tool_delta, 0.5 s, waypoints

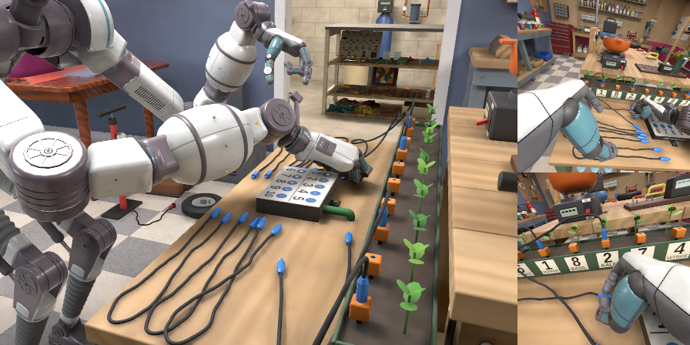R 214 406 1000, 38 76 53, 82 0 -57, 2, tips 25 41 133, 27 71 136, 9 56 78. L 80 215 1253, -7 77 -64, -99 0 10, 50, tips 21 -10 153, 22 -106 154, 9 -55 93. Base. Camera 409, 0 37 93, 100 0 0

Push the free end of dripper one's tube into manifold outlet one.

R509500490500500500517t499490501i498513500m500499510 L500500500500500500501i500500500m500500500 B500500500
